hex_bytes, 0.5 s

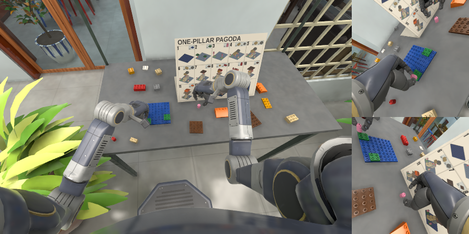R 120 588 442, 0 100 0, -72 0 70, 20, tips 15 22 125, 16 71 125, 6 44 75, -10 40 66, -22 39 60. L -145 596 342, 0 100 0, -39 0 -92, 4, tips 15 -33 124, 16 -58 125, 7 -45 62, -10 -43 56, -22 -42 51. Base. Camera 644, 0 86 51, 100 0 0

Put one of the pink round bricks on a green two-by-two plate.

800800800800800800CA38008008008008008008008008008008008008008008007EC80083D87B80A800FFF800800800800800800800800800800800800800800800800800800
